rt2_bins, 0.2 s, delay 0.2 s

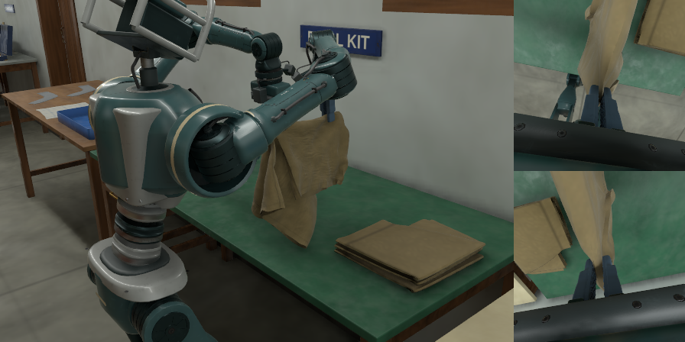R 555 -4 1143, 13 1 -99, 0 100 1, 11. L 360 -6 1150, 8 0 -100, -1 -100 0, 5. Base. Camera -441 -1037 1519, 55 76 -35, 80 -59 -4

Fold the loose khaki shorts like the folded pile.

0 138 128 126 130 118 128 241 138 129 127 128 128 128 255 128 128 128
